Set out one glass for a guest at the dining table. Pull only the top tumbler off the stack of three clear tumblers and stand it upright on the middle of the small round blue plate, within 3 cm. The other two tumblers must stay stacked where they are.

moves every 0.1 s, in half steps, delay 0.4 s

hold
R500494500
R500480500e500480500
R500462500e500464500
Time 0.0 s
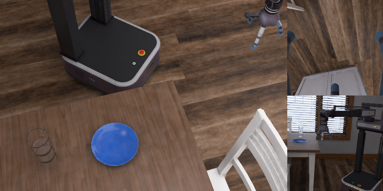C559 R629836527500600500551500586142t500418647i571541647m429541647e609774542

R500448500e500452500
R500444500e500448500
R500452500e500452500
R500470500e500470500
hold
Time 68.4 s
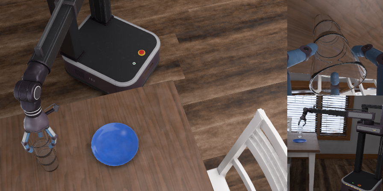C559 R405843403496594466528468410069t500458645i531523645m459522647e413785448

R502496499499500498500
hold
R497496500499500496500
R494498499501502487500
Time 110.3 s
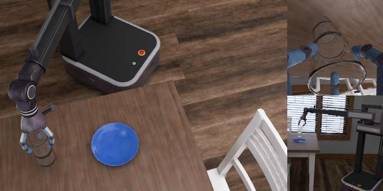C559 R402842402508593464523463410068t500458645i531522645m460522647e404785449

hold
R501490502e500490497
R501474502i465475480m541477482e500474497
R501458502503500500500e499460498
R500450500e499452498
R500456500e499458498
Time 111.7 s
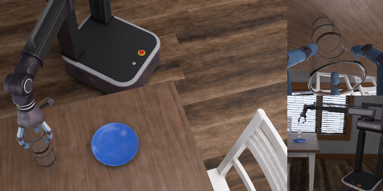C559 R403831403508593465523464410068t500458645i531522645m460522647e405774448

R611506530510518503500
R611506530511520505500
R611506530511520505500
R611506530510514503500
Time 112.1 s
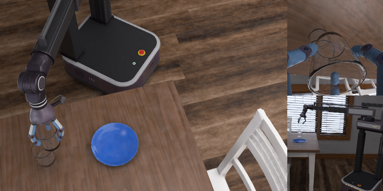C559 R418832406507594468522467408068t500458645i531522645m460522647e421774451

R611504530508508501500
R611502530506500501500
R608500530503494500500
R597498528500490500500
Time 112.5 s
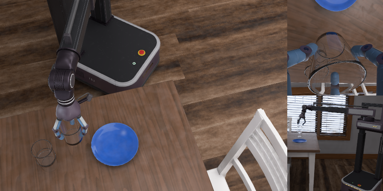C559 R438833412501596474511474404068t500458645i531522645m460522647e443774454

R582498524500490500500
R561498520500492500500
R542500514500494500500
R525500507
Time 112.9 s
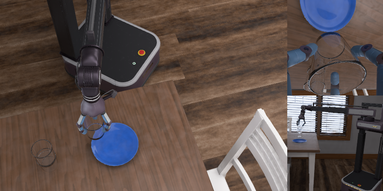C559 R459834418500597477511477403068t500458645i531522645m460522647e461774458

R510500503
hold
hold
R500502500
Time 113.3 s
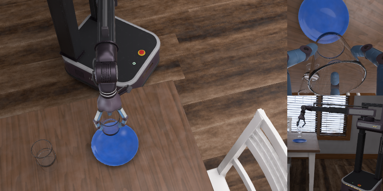C559 R470834421501597477516477404068t500458645i531522645m460522647e469774460

R500512500e500514500
R500524500e500526500
R500538500e500538500
R500550500e500546497
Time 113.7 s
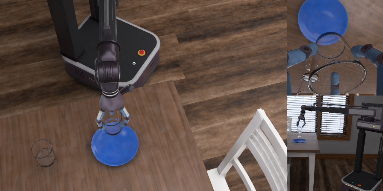C559 R471834421501597477516477404068t500458645i531522645m460522647e469774460

R501562502e501552494
R501564502e499552496
R501564502e500552497
R498560501e499552498
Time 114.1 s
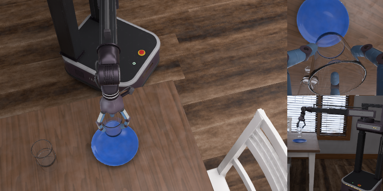C559 R471840421501597477516477404068t500458645i531522645m460522647e469780460

R498562501e499552498
R500562500e499552498
R500562500e500552497
R500562500e500552497
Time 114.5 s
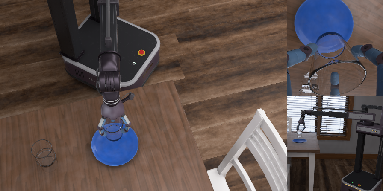C559 R471850421501597478516478404068t500458645i531522645m460522647e469790460

R500562500e500552500
R500562500m540475482e500552500
R500562500e500552500
R501560502e500552500
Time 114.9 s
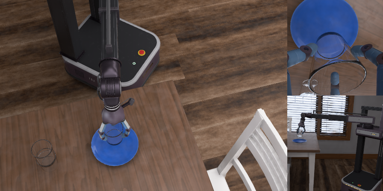C559 R471860421501597478516478404068t500458645i531522645m460522647e469800460

R501552502e500552503
R501540502e499544506
R500522500e500526503
Re500508500
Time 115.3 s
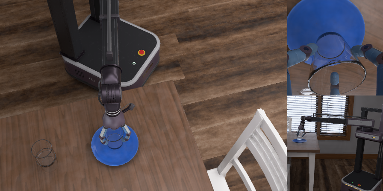C559 R471871421501597477516478404068t500458645i531522645m460522647e469810460

hold
hold
hold
hold
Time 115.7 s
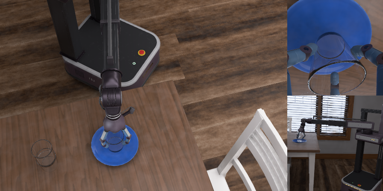C559 R471876421501597476516477404068t500458645i531522645m460522647e469816460

hold
R498502501
R498504501
R500506500
R501508502
R501510502
R501510502
R500496500e500496500
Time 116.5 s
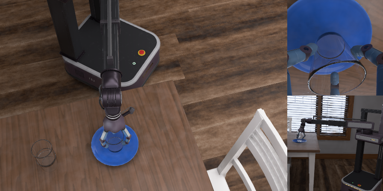C559 R470876421501597477516477404068t500458645i531522645m460522647e469816460

Rt500529491i465474481m542476480e498494501
hold
hold
Rt500531490i465477481
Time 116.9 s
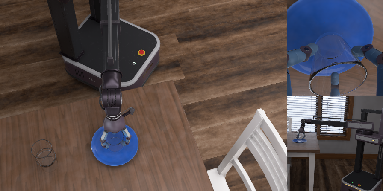C559 R471877421501597476516476404068t500460644i531524645m460523647e469818460

R500502500t500519496i478487493m524487493
R500500500t500502500i497499500m502499500
Rt500499500i500501500m499500500
Rt500498500i501500500m499500500
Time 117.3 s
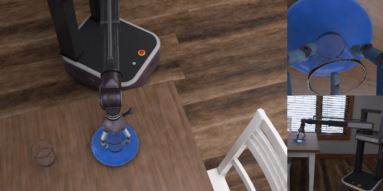C559 R471877421501597477516477404068t500457645i532521645m461522647e469817460

Rt500498500i501500500m499500500
R500500500t500498500i502500500m499501500
Rt500492500i511504500m494504499
Rt500487501i518507500m489507499
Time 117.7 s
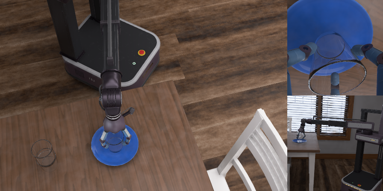C559 R471877421501597477516477404073t500456645i534523646m458523647e469817460

Rt500483501i519509500m486509499
Rt500488501i513506500m491506500
hold
hold
hold
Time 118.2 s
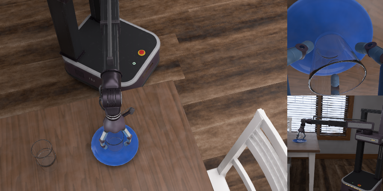C559 R471877421501597477516477404094t500445646i546528646m451528646e469817460

hold
hold
hold
hold
hold
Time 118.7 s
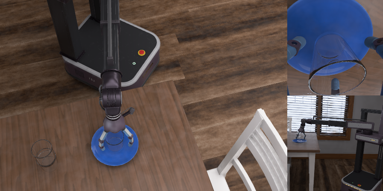C559 R471877421501597476516477404112t500436647i555532646m444532646e469817460

R500498500
R500488500e500488500
R500472500e500472500
R500456500e500458500
R500442500e500450503
R500434500e500448507
R500434500e499448506
R500436500e500448503
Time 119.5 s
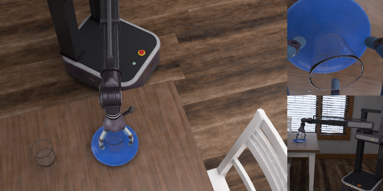C559 R471872421501597476516477404112t500436647i555532646m444532646e469813460

R500436500e500448500
R500436500e500448500
R500436500e500448500
R500438500e500448500
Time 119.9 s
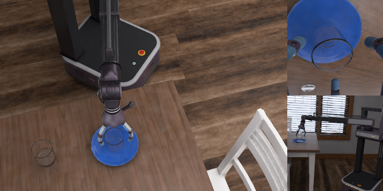C559 R470862421501597475516475404112t500436647i555532646m444532646e469802461

R500444500e500448497
R500458500e501456494
R500476500e499476496
hold
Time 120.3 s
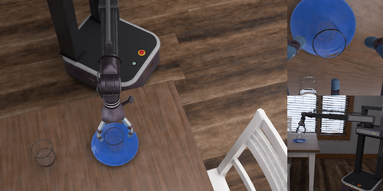C559 R470851421501597475516476404112t500436647i555532646m444532646e469792461

hold
hold
hold
hold
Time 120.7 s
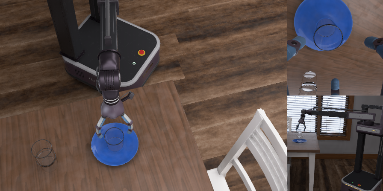C559 R470847421501597476516477404112t500436647i555532646m444532646e469787460

hold
hold
hold
hold
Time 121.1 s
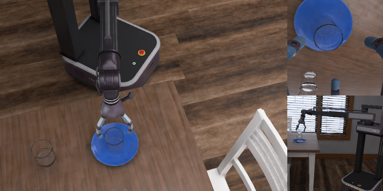C559 R470847421501597476516477404112t500436647i555532646m444532646e469787460

hold
hold
hold
hold
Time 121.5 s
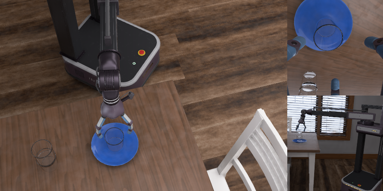C559 R470847421501597476516477404112t500436647i555532646m444532646e469787460

done
